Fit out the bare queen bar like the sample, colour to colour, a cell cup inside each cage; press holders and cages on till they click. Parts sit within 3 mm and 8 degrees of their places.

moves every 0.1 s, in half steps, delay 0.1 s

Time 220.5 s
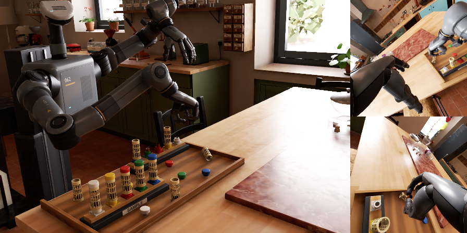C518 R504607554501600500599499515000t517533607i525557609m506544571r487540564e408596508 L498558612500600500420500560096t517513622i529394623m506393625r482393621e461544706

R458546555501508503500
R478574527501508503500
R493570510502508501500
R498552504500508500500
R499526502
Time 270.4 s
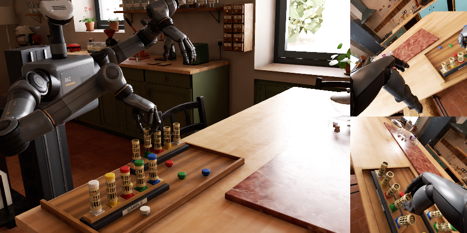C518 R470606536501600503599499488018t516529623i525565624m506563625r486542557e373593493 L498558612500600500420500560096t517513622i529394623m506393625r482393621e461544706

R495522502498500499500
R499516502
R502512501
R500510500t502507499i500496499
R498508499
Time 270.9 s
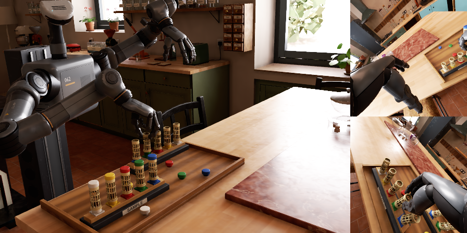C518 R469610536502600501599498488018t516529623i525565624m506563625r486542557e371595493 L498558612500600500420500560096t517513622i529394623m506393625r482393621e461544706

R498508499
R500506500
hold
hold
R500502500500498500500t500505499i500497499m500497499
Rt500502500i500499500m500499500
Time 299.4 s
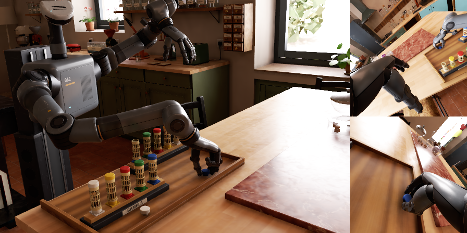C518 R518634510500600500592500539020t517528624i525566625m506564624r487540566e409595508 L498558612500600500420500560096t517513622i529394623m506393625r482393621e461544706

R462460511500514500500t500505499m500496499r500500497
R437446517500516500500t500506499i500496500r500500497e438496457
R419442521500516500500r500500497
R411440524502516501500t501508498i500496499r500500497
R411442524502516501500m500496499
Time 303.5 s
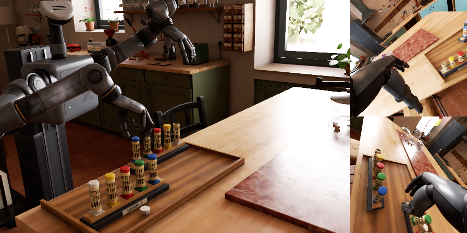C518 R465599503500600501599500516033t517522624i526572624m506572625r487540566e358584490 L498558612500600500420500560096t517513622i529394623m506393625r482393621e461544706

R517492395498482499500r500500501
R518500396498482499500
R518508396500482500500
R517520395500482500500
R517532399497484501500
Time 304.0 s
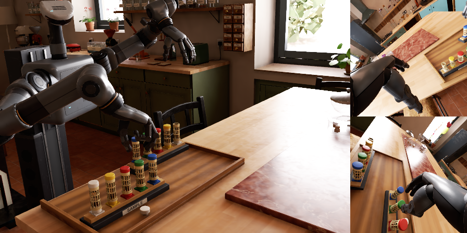C518 R469599477500600501595499531033t517522624i526572624m506572625r487540567e366584490 L498558612500600500420500560096t517513622i529394623m506393625r482393621e461544706

R514550409497484501500
R512566424498482499500
R508580451498482499500
R504584473498484499500
R501572489497484501500
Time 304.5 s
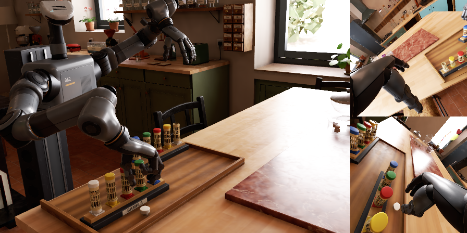C518 R472618457500600501588499548033t517522624i526572624m506572625r487540567e382588493 L498558612500600500420500560096t517513622i529394623m506393625r482393621e461544706

R501548498498484499500
R499524502498490499500
hold
hold
hold
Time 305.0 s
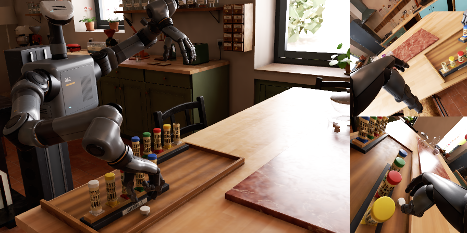C518 R472624457500600500584500554033t517522624i526572624m506572625r487540567e384589494 L498558612500600500420500560096t517513622i529394623m506393625r482393621e461544706

R500518500
R501536498
R501542498
R500536500t500503500i500498500m500497500
R499524502t500506500i500496500m500495500
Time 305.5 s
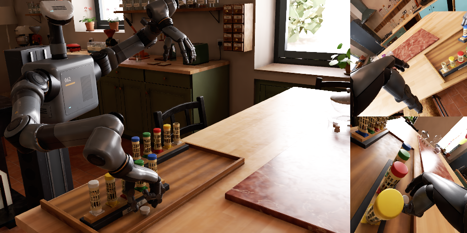C518 R472631457500600500584500554033t517522624i526572624m506572625r487540567e385591494 L498558612500600500420500560096t517513622i529394623m506393625r482393621e461544706

R500512500i500496500m500495500
R500504500t500505500i500496500m500495500
Rt500504500i500496500m500495500
R500500500t500504500i500496500m500495500
Rt500501500i500499500m500499500
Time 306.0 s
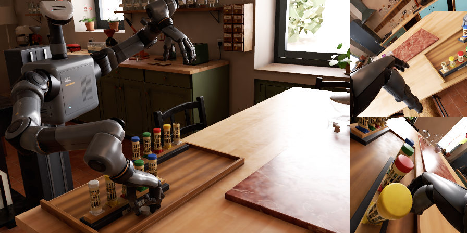C518 R473634457500600500584500554021t517528624i525566625m506565625r487540567e385593495 L498558612500600500420500560096t517513622i529394623m506393625r482393621e461544706

Rt501505498i500499499m500498498r500500499
Rt501509497i500498499m500497498r500500497
R500496500i500497499
R500474500500504500500i500496499m500496499r500500497
R501446503500508500500r500500497
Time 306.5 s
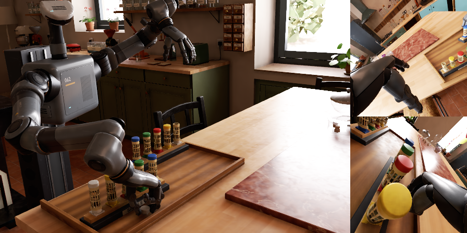C518 R473632457500600500585500553019t517530623i525566624m506565625r487540564e384592494 L498558611500600500420500560096t517513622i529394623m506393625r482393621e461544706

R500422513500510500500t500507499r500500497e479474488
R505408527500510500500r500500497
R509408542500510500500
R512418559500510500500r500501497
R515432571500510500500
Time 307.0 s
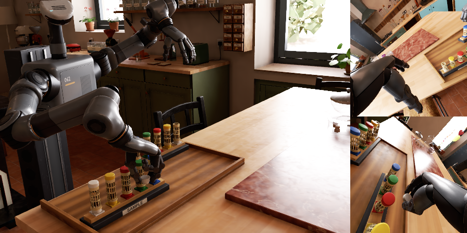C518 R474609466500600500589500545019t517529624i525566624m506565625r487540559e379586492 L498558612500600500420500560096t517513622i529394623m506393625r482393621e461544706

R517444581502512501500
R518456588502512501500r500501499
R520464594501510498500
R520472598501510498500
R521480601502510501500r500501499
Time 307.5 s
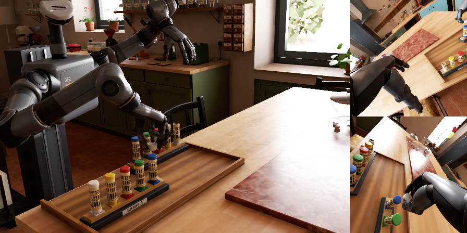C518 R479598487500600500593500536019t516529624i525566624m506565625r487542557e377586491 L498558612500600500420500560096t517513622i529394623m506393625r482393621e461544706

R522486599502510501500e513498502
R522490599500510500500
R521496601500510500500
R520500602501510498500
R521504601501510498500
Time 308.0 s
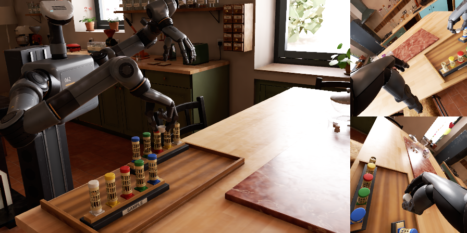C518 R485596518500600500597500526019t516529624i525566624m506565625r486543557e383587493 L498558612500600500420500560096t517513622i529394623m506393625r482393621e461544706

R521508601502510501500
R521510601502510501500
R522512599500510500500
R520516598500510500500
R518520597501510498500
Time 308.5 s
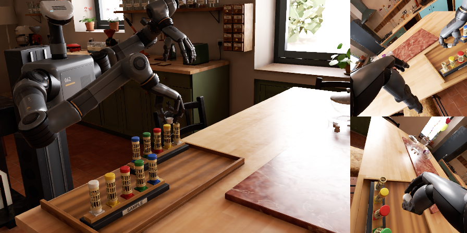C518 R490598542500600500599500517019t516529624i525566624m506565625r486543557e394589497 L498558612500600500420500560096t517513622i529394623m506393625r482393621e461544706

R518522593501510498500
R516522583500512500500
R513522561500512500500
R507520541500510500500
R502510519
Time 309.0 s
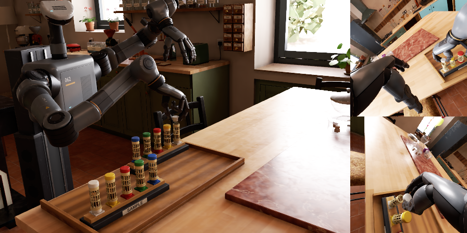C518 R495605564500600500600500506019t516529624i525566624m506565625r486543557e408593506 L499558612500600500420500560096t517513622i529394623m506393625r482393621e461544706

R500502504
hold
hold
R500506500
R500512500
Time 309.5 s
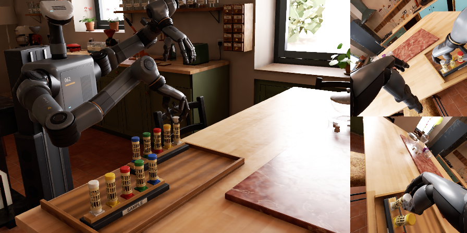C518 R495606565500600500600500505019t516529624i525566624m506565625r486543557e408593507 L498558612500600500420500560096t517513622i529394623m506393625r482393621e461544706

R500514500
R500514500
R500514500
R498514499
R498510499
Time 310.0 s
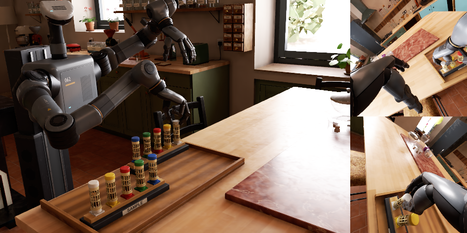C518 R495609565500600500600500505019t516529624i525566624m506565625r486543557e408595507 L498558612500600500420500560096t517513622i529394623m506393625r482393621e461544706

hold
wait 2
Rt501504499i500498500m500498499
R501504498500498500500t500501500i500500501m500500501
Rt500499500i500501500m500501500
Rt500498500i500502500m500502500
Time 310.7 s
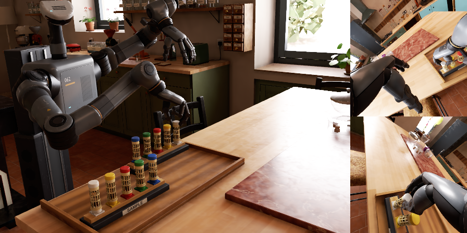C518 R495610565500600500600500506020t517529624i525566625m506565625r486543557e407595507 L498558612500600500420500560096t517513622i529394623m506393625r482393621e461544706

Rt500498500i500502500m500502500
R500498500t500497500i500503500m500503500
R497478501t500494500i501505500m500505500r500499504
R494454499500502500500t500498500i500502500m500502500r500498506
R486434496t500494500i501506500m500506500r500498507
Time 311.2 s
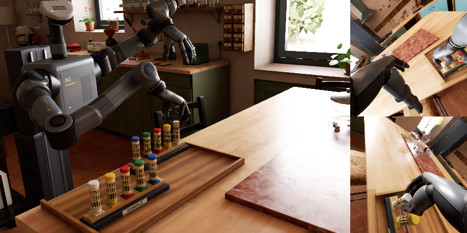C518 R495608565500600500600500506028t516525624i526570625m506569625r487542557e407595506 L498558612500600500420500560096t517513622i529394623m506393625r482393621e461544706

R481422493t500490500i501510500m500510500r500499505
R477422492t500488500i501511500m500512500r500500504
R477432492i501506500
R481450493r500500502
R486466496e499478493
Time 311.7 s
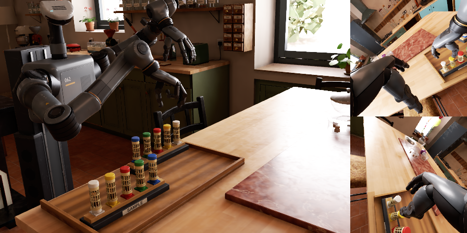C518 R489588563500600500600499505054t516512624i527582625m506582625r487541566e410586505 L498558612500600500420500560096t517513622i529394623m506393625r482393621e461544706

R493484497
hold
hold
R500500500
hold
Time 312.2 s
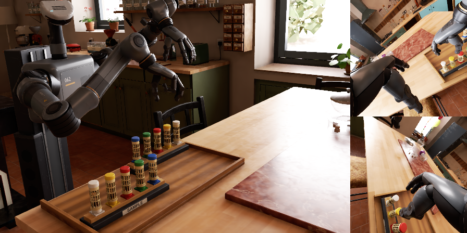C518 R488585562500600500600500505055t516511624i527582625m506583625r487540567e409584504 L498558612500600500420500560096t517513622i529394623m506393625r482393621e461544706

hold
hold
hold
hold
hold
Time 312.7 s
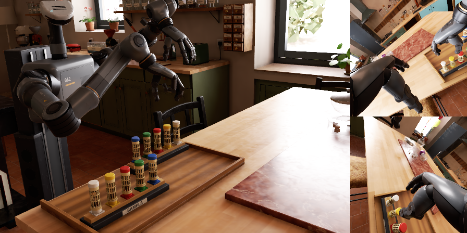C518 R488585562500600500600500505055t516511624i527582625m506583625r487540567e409584504 L498558612500600500420500560096t517513622i529394623m506393625r482393621e461544706

done
